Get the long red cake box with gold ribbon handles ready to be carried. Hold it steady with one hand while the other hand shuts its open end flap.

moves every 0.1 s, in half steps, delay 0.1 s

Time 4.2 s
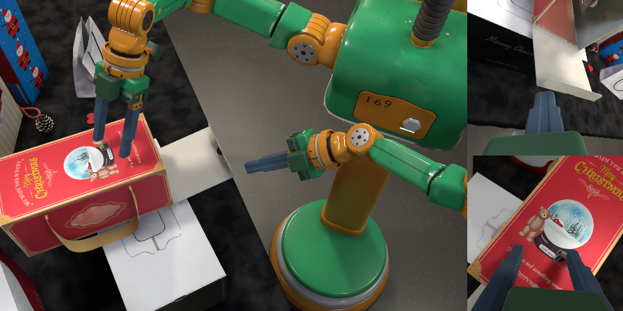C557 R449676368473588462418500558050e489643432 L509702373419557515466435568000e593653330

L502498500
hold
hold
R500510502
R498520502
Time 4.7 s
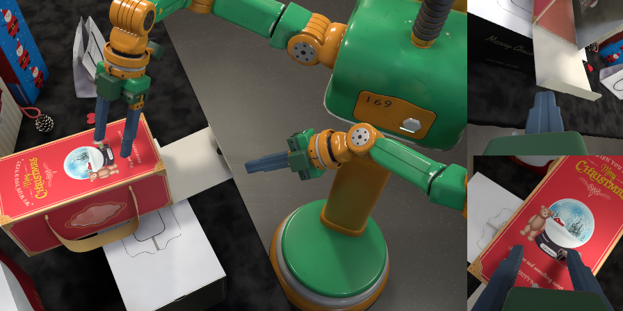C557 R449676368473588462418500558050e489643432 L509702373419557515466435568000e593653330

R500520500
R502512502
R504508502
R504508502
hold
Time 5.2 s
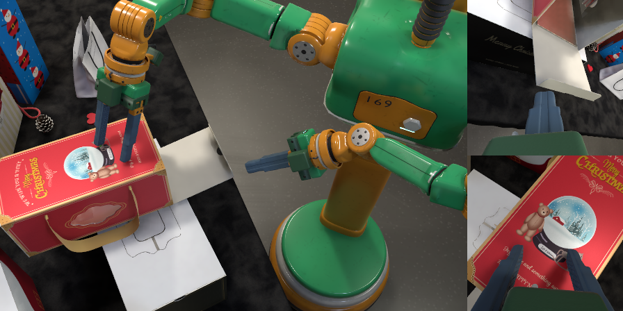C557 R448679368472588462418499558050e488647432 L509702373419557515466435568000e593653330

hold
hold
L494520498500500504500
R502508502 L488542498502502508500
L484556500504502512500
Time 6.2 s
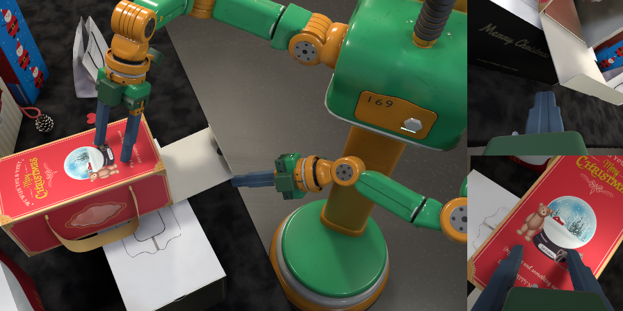C557 R448680368472588461418499558050e488647432 L502717374413546518476429566000e596684335

L470490506502498510500e492528530
L478474506502500510500e492512516
L490458502500500510500e498500502
L500446498502500512500e502492492
L496440496502500512500e500488490
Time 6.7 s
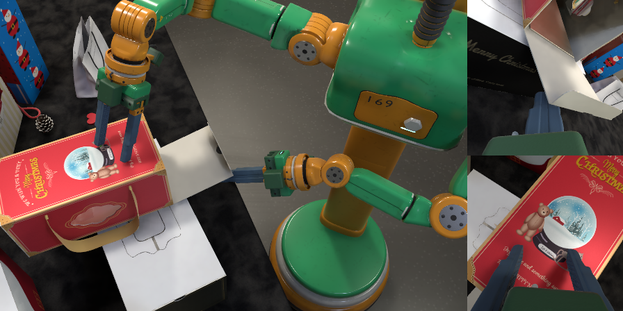C557 R448680368472588461418500558050e488647432 L495714375409539518481426565000e595691341

L486440494502500512500e492486494
L478442492502500512500e486482496
L472444490502500514500e482480498
L466448486504500514500
L460452484504500514500
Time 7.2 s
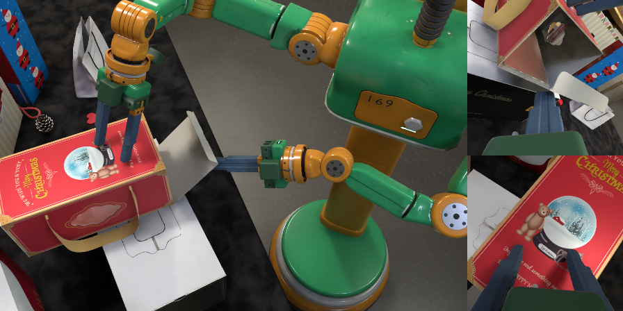C557 R448680368472588461418499558050e488647432 L491698372406528518489424564000e593686339

L456458480502498514500
L452464478502498512500e470484516
L454476480502500510500e470484518
L460484482502500510500e474484518
L472490486500498508500e480488514
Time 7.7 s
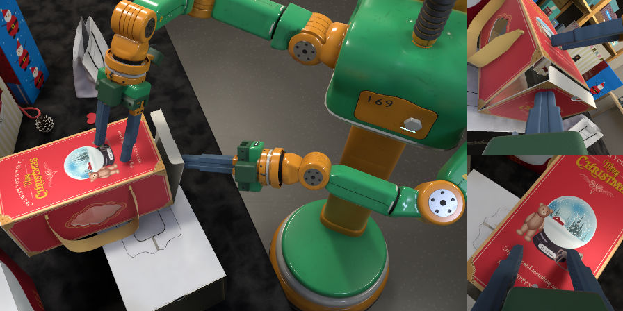C557 R448680368472588461418499558050e488647432 L477688367403517520499421561000e585680342

L484494490500498506500
hold
L498498498
hold
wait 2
L496500498
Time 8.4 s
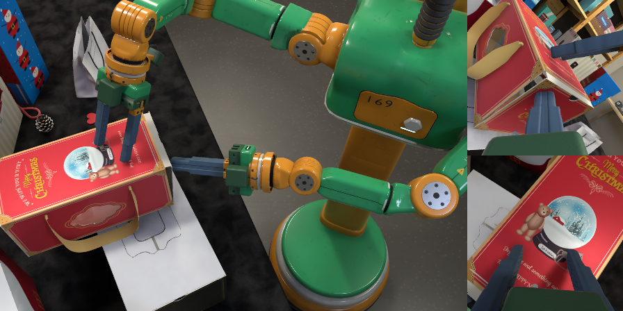C557 R448680368472588461419500558050e488647432 L474687365403514519501421561000e583678343

L492500496
L490500496
L492500496
L494500498
L494500498
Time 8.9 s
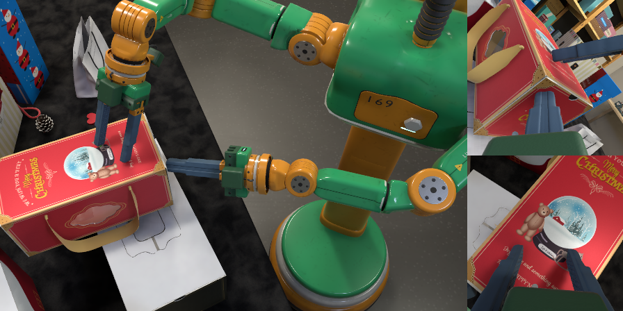C557 R448680368472588461419499558050e488647432 L472687365403514519501421561000e581676344

L494500498
L494500498
L502500502
hold
hold
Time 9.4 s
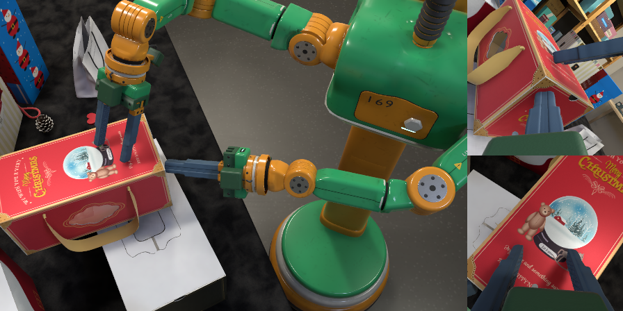C557 R448680368472588461419500558050e488647432 L472687364403514519501421561000e581675344

hold
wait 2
L512502506500500494500
R504506502 L526502510498500490500
R504494502 L542500510496500484500
R504478502 L554498510496500480500
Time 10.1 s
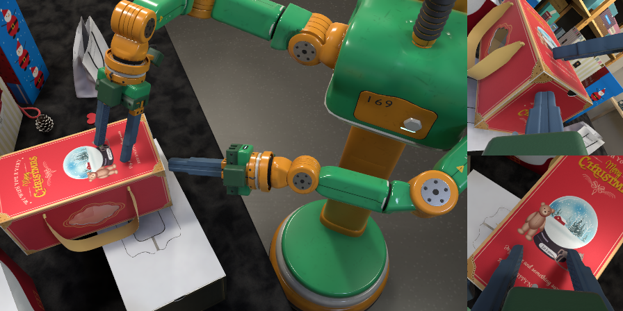C557 R448680368472588461419500558050e488647432 L474687365403517519498421562000e582676343

R506452502 L560492506496500476500
R510432504500502500512 L562488500496502476532
R514422506 L556486494496502478500
R516424506500500502518e512460484 L548486488496500480540
R516434506e504478480 L538488488496500482540
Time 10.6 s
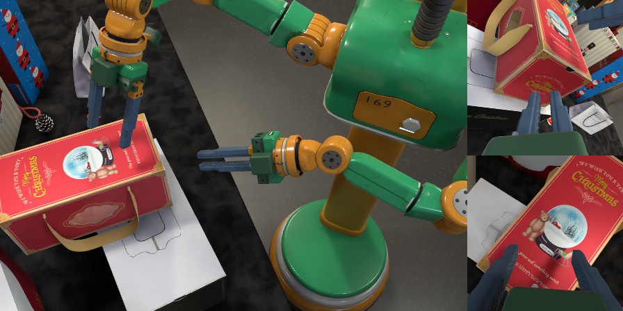C557 R449666369473588462419500559062e491636430 L488685365409537517483425564021e590668333

R514444506498500500506e500490480 L528490490496502486540
R512462506e498496484 L520492494498502490500
R510478506500500500500e498498490 L514494496
R508490504 L508498500500500498500
R504496502
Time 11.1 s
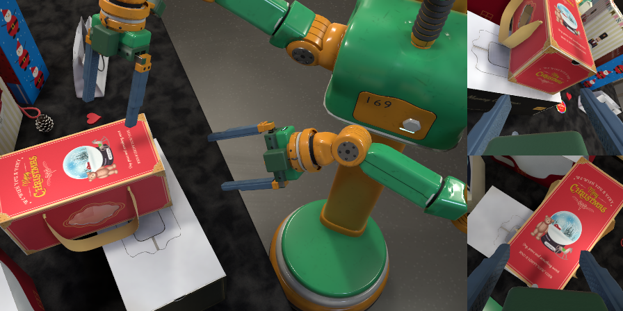C557 R453654370473588462419500558080e492632426 L495682363413547517475429566080e593660330

hold
hold
hold
hold
hold
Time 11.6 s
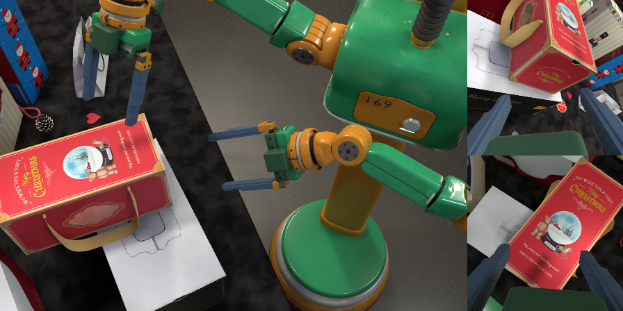C557 R453653370473588462419500558080e492632426 L495682363413547517474429566080e593660330

hold
hold
hold
hold
hold
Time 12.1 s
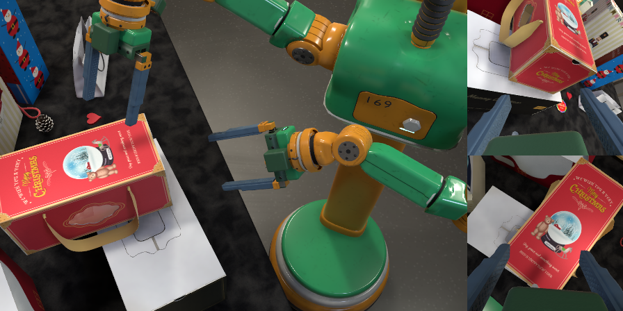C557 R453653370473588462419500558080e492632426 L495682363413547517474429566080e593660330

done
